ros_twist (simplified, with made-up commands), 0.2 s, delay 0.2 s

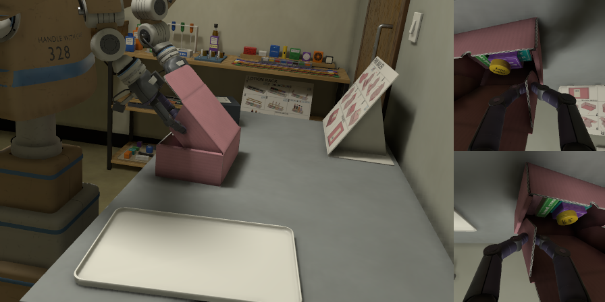R 413 -102 904, 66 22 -72, -22 97 9, 0, tips 0 -9 145, 0 6 145. L 414 110 901, 65 -21 -73, 22 97 -8, 0, tips 0 9 145, 0 -5 145. Base. Camera 641 -1088 1212, -11 94 -33, 98 15 10

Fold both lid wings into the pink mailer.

right_twist: {linear: {x: -0.001, y: 0.002, z: -0.004}, angular: {x: 0.00, y: 0.00, z: 0.00}}
right_gripper: {position: 0.000}
right_thumb: {thumb_x: 0.000, thumb_y: 0.000, thumb_z: 0.000}
right_index: {index_x: 0.000, index_y: 0.000, index_z: 0.000}
left_twist: {linear: {x: 0.002, y: 0.001, z: 0.000}, angular: {x: 0.00, y: -0.02, z: 0.01}}
left_gripper: {position: 0.000}
left_thumb: {thumb_x: 0.000, thumb_y: 0.005, thumb_z: 0.000}
left_index: {index_x: 0.000, index_y: -0.011, index_z: 0.001}
cmd_vel: {linear: {x: 0.000, y: 0.000}, angular: {z: 0.00}}
